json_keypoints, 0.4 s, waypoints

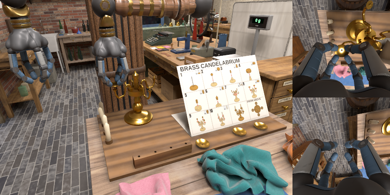R 487 -435 284, 0 0 -100, 81 58 0, 40, tips 0 -30 179, 30 0 179, 0 30 179, -30 0 179. L 537 -154 239, 0 0 -100, -72 70 0, 33, tips 0 27 177, 27 0 178, 0 -25 177, -29 1 178. Base. Camera 1278 -249 515, -86 27 -44, 32 95 -4
{"right": {"points": [487.1, -435.5, 404.4, 462.4, -453.0, 284.5, 511.2, -417.9, 284.4], "thumb": [0.0, -29.8, 178.8], "index": [30.1, -0.1, 178.5], "middle": [0.0, 29.9, 178.9], "ring": [-30.0, -0.3, 179.2]}, "left": {"points": [536.9, -154.5, 358.8, 518.2, -136.1, 238.8, 556.1, -172.9, 238.8], "thumb": [0.0, 27.2, 177.1], "index": [27.2, 0.1, 178.0], "middle": [-0.2, -25.3, 177.1], "ring": [-28.9, 0.6, 177.8]}, "base": [0.0, 0.0, 0.000]}

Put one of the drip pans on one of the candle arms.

{"right": {"points": [487.3, -435.4, 404.3, 462.6, -453.0, 284.4, 511.5, -417.8, 284.3], "index": [30.0, 0.0, 178.6], "ring": [-29.9, -0.3, 179.2]}, "left": {"points": [537.2, -153.8, 352.4, 523.6, -140.5, 232.3, 551.1, -167.3, 232.4], "thumb": [0.0, 22.9, 174.7], "index": [14.3, 0.0, 172.0], "middle": [0.0, -15.6, 172.2], "ring": [-16.0, -0.4, 171.7]}}
